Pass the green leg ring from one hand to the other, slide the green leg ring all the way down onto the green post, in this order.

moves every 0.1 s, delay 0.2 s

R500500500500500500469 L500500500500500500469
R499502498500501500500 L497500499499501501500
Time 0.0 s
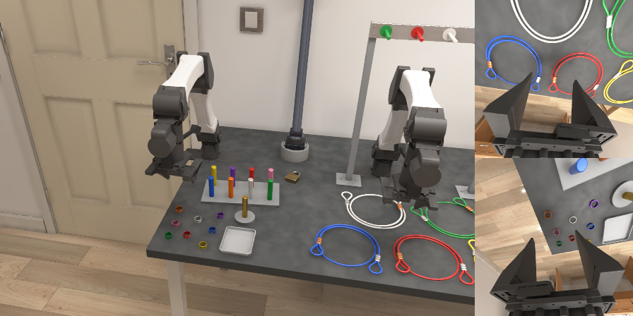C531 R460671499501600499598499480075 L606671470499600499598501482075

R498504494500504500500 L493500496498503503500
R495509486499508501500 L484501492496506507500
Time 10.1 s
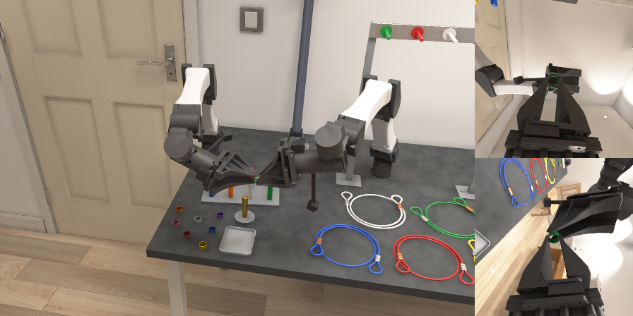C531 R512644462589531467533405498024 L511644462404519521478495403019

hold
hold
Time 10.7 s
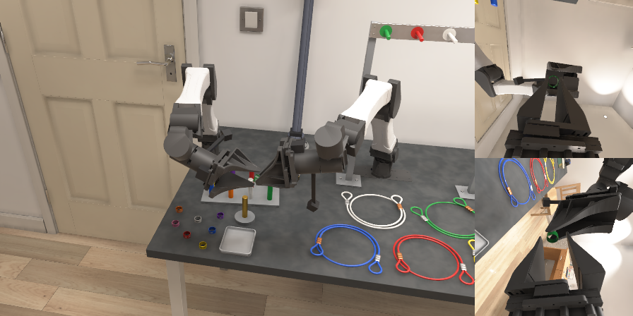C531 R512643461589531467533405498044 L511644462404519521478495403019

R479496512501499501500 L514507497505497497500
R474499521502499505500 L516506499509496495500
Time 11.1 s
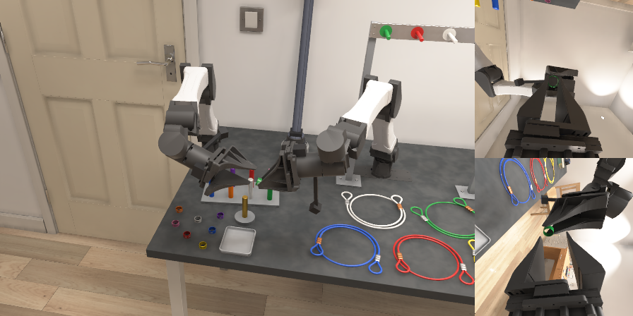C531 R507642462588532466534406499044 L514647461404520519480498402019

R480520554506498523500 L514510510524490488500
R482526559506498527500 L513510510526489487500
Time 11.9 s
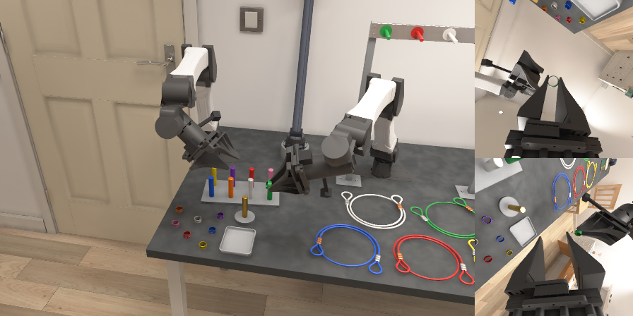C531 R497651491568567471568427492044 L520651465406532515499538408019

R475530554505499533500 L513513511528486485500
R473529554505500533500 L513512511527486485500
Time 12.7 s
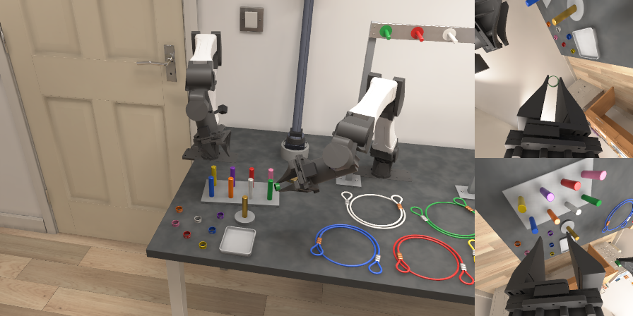C531 R488666524522595480597476492044 L526656470413548512530571436019

R480522525501503520500 L513512511526485485500
R485516513 L513513511526484484500
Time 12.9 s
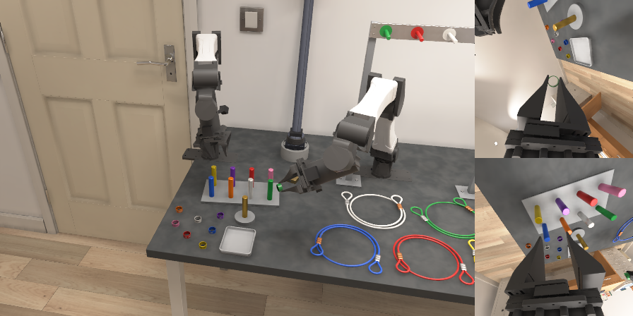C531 R485670531510598483599488492044 L528657472415552512538575446019

L513513511526484484500
R495504497498503505500 L513514511525483483500
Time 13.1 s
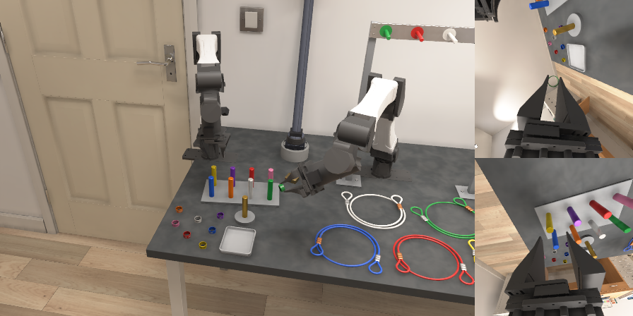C531 R483673535503599484600496491044 L529658473418555513546578457019

L514514511525483483500
L513513510523484484500
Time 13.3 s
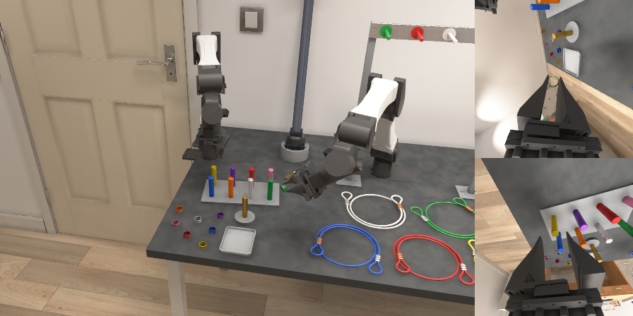C531 R482674535500599484600499491044 L531659474420559514553579469019

L512511509520486485500
L509509507515489488500
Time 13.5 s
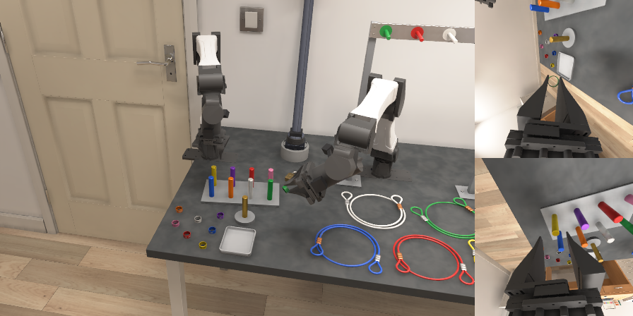C531 R482674535499599484600500490044 L532661476424563515560578481019

hold
hold
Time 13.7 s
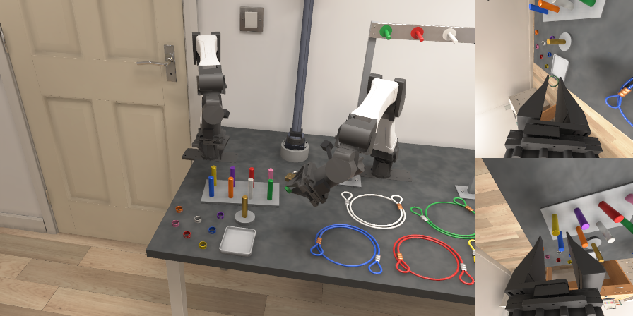C531 R482674535498599484599500490044 L534662477426566516565575490019

hold
hold
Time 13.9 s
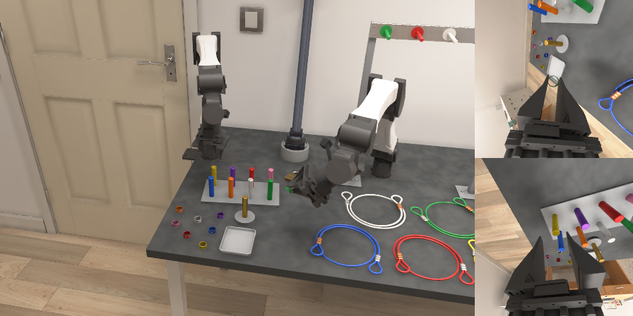C531 R482674535498599484599500490044 L534662477428567516567574494019

R502509488496501499500
R504519481494500497500 L502503500502498498500
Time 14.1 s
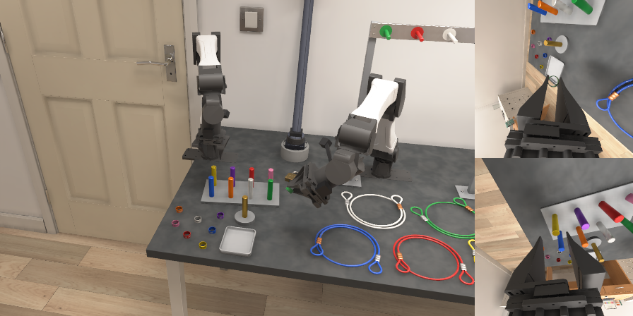C531 R482674535498599484599500490044 L534662477428567516568574495019

R505534478
R505543480
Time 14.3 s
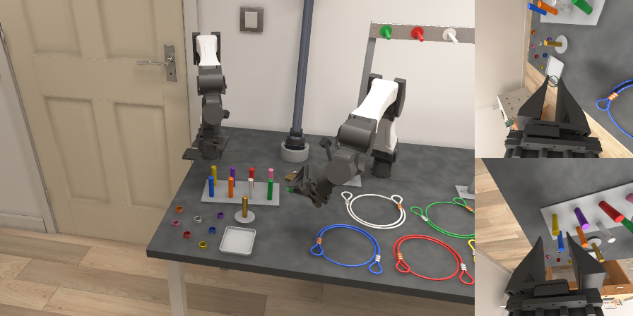C531 R482676534498599483599500489044 L534662477428567516568573495019

R504544490497500498500
R501538498500500499500
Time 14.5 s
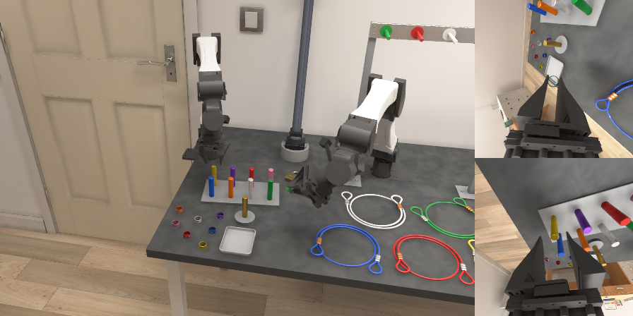C531 R482682533499599483599499489044 L534662478428568516568573496019

R501525500
hold
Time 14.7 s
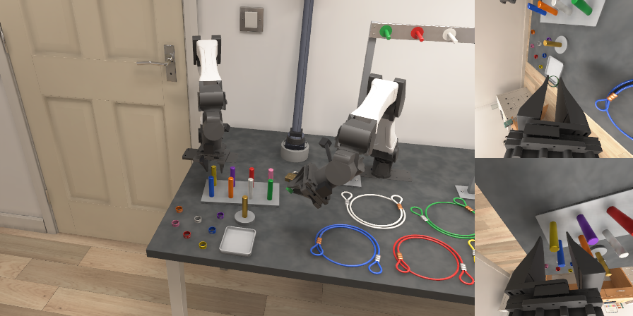C531 R482689533500599484599499489044 L534662478428568516568573496019

hold
hold
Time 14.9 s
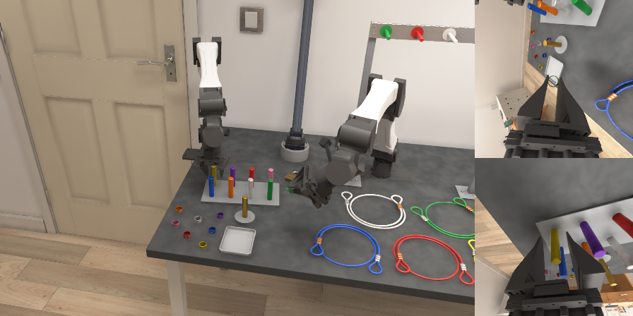C531 R482692534499599485599499489044 L534662478428568516568573496019

R501501497499500499460 L503504501503497497500
R501501498499500499460 L504505502505495495500
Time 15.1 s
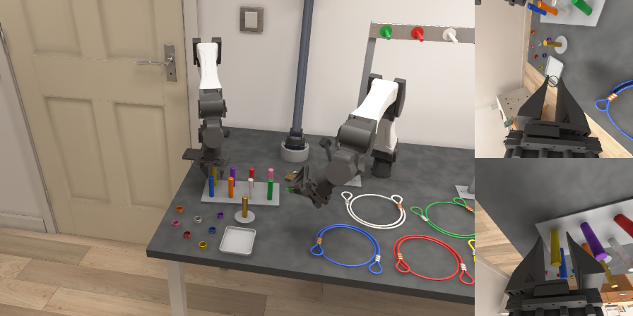C531 R482692534500599484599499489044 L534662478428568516568573496019

R501501498500500499469 L507507504509492491500
R502501498499500499500 L509508506512489488500
